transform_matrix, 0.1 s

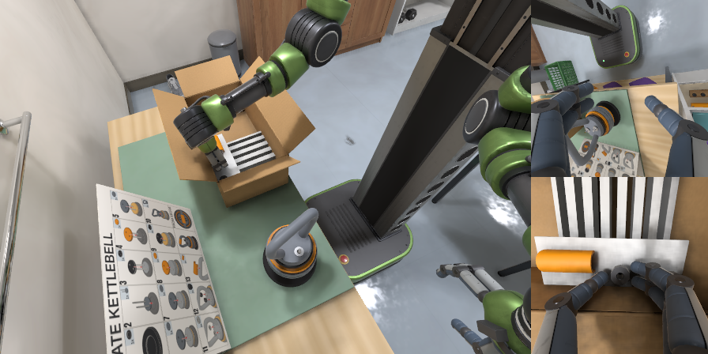R 548 -191 141, -16 -1 -99, -13 99 1, 31, tips 0 -25 145, 12 23 146, -12 24 147. L 264 390 263, -15 -40 -90, 30 85 -43, 70, tips 0 44 145, 12 -43 147, -12 -43 147. Base. Camera 575 333 776, -18 -52 -83, -92 40 -5
right matrix: -0.980 -0.125 -0.157 0.548 -0.125 0.992 -0.014 -0.191 0.158 0.006 -0.987 0.141; gripper: 0.031; thumb: 0.000 -0.025 0.145; index: 0.012 0.023 0.146; middle: -0.012 0.024 0.147
left matrix: -0.941 0.304 -0.146 0.264 0.337 0.851 -0.402 0.390 0.002 -0.427 -0.904 0.263; gripper: 0.070; thumb: 0.000 0.044 0.145; index: 0.012 -0.043 0.147; middle: -0.012 -0.043 0.147
base: 0.000 0.000 0.000

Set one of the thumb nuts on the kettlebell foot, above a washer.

right matrix: -0.980 -0.126 -0.155 0.548 -0.125 0.992 -0.014 -0.192 0.156 0.006 -0.988 0.136; index: 0.012 0.024 0.147; middle: -0.012 0.023 0.147
left thumb: 0.000 0.044 0.146
